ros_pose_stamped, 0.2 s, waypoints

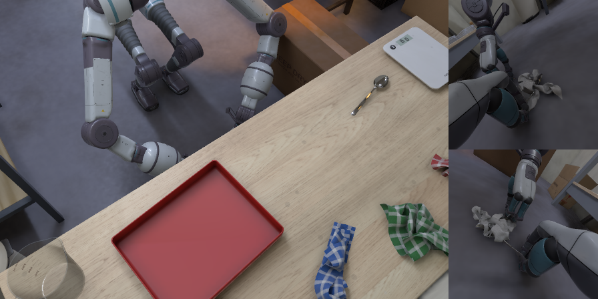R 673 -70 20, 1 -1 -100, 22 97 0, 0, tips 18 46 153, 29 70 153, 7 63 152. L 592 77 20, 0 1 -100, -40 92 1, 1, tips 21 -46 153, 30 -64 152, 6 -71 155. Base. Camera 1401 -523 1790, -41 29 -87, 58 82 0
right_pose: {position: {x: 0.6729, y: -0.0699, z: 0.0200}, orientation: {x: 0.112, y: 0.994, z: -0.003, w: 0.003}}
right_gripper: {position: 0.0002}
right_thumb: {thumb_x: 0.0179, thumb_y: 0.0460, thumb_z: 0.1528}
right_index: {index_x: 0.0289, index_y: 0.0705, index_z: 0.1529}
right_middle: {middle_x: 0.0070, middle_y: 0.0626, middle_z: 0.1523}
left_pose: {position: {x: 0.5923, y: 0.0766, z: 0.0203}, orientation: {x: -0.204, y: 0.979, z: 0.005, w: 0.001}}
left_gripper: {position: 0.0014}
left_thumb: {thumb_x: 0.0210, thumb_y: -0.0455, thumb_z: 0.1530}
left_index: {index_x: 0.0298, index_y: -0.0636, index_z: 0.1523}
left_middle: {middle_x: 0.0062, middle_y: -0.0711, middle_z: 0.1546}
base: {forward: 0.0000, left: 0.0000, turn_left: 0.000}

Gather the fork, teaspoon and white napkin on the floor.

right_pose: {position: {x: 0.6613, y: -0.0598, z: 0.0124}, orientation: {x: 0.103, y: 0.995, z: 0.003, w: -0.003}}
right_gripper: {position: 0.0000}
right_thumb: {thumb_x: 0.0251, thumb_y: 0.0806, thumb_z: 0.1381}
right_index: {index_x: 0.0292, index_y: 0.0549, index_z: 0.1464}
right_middle: {middle_x: 0.0070, middle_y: 0.0572, middle_z: 0.1494}
left_pose: {position: {x: 0.6033, y: 0.0606, z: 0.0253}, orientation: {x: -0.199, y: 0.980, z: -0.010, w: 0.005}}
left_gripper: {position: 0.0226}
left_thumb: {thumb_x: 0.0215, thumb_y: -0.0453, thumb_z: 0.1528}
left_index: {index_x: 0.0298, index_y: -0.1096, index_z: 0.1583}
left_middle: {middle_x: 0.0065, middle_y: -0.0672, middle_z: 0.1534}
base: {forward: 0.0001, left: 0.0000, turn_left: 0.000}
